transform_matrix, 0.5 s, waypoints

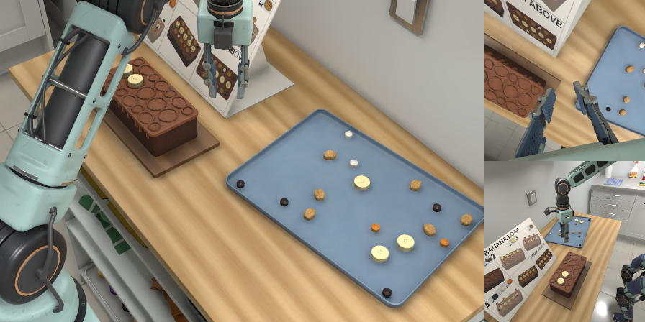R 552 261 150, 1 0 -100, 75 -66 0, 41. Base. Camera -61 -625 1066, 41 56 -72, 81 -59 0
matrix: 0.657 0.754 0.007 0.552 0.754 -0.657 0.004 0.261 0.008 0.002 -1.000 0.150; gripper: 0.041
base: 0.000 0.000 0.000

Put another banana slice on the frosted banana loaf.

matrix: 0.686 0.728 0.002 0.647 0.728 -0.686 -0.001 0.085 0.000 0.002 -1.000 0.105
